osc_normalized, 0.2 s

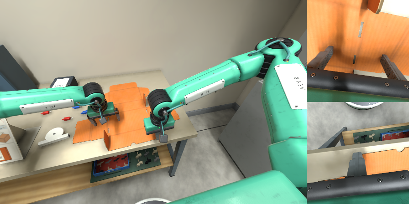R 408 -107 47, 1 0 -100, -5 100 0, 0. L 577 123 16, 14 1 -99, -5 100 0, 108. Base. Camera 134 -19 528, 71 -17 -69, -23 -97 0

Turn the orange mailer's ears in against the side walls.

[0.035, 0.001, 0.002, 0.000, 0.000, 0.000, 1.00, -0.003, 0.001, -0.057, 0.000, 0.000, 0.000, -0.99, 0.000, 0.000, 0.000]
